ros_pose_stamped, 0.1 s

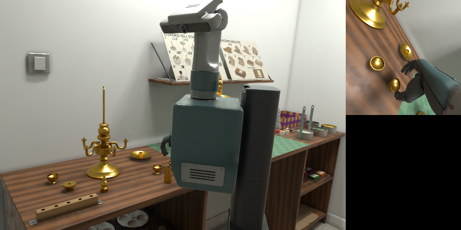R 213 -515 72, -9 -21 -97, 90 -44 1, 58, tips 15 11 124, 23 84 125, 6 84 125, -10 40 66, -21 39 59. Base. Camera -4 738 534, 17 -96 -21, -98 -18 5
pose: {position: {x: 0.2131, y: -0.5154, z: 0.0721}, orientation: {x: 0.843, y: 0.526, z: -0.097, w: 0.067}}
gripper: {position: 0.0579}
thumb: {thumb_x: 0.0148, thumb_y: 0.0107, thumb_z: 0.1243}
index: {index_x: 0.0233, index_y: 0.0836, index_z: 0.1254}
middle: {middle_x: 0.0061, middle_y: 0.0835, middle_z: 0.1254}
ring: {ring_x: -0.0101, ring_y: 0.0404, ring_z: 0.0661}
little: {little_x: -0.0208, little_y: 0.0389, little_z: 0.0595}
base: {forward: 0.0000, left: 0.0000, turn_left: 0.000}

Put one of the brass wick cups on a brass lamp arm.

pose: {position: {x: 0.2066, y: -0.5195, z: 0.0660}, orientation: {x: 0.841, y: 0.527, z: -0.103, w: 0.071}}
gripper: {position: 0.0578}
thumb: {thumb_x: 0.0148, thumb_y: 0.0102, thumb_z: 0.1243}
index: {index_x: 0.0233, index_y: 0.0834, index_z: 0.1254}
middle: {middle_x: 0.0062, middle_y: 0.0835, middle_z: 0.1254}
ring: {ring_x: -0.0101, ring_y: 0.0403, ring_z: 0.0663}
little: {little_x: -0.0212, little_y: 0.0389, little_z: 0.0595}
base: {forward: 0.0001, left: 0.0000, turn_left: 0.000}
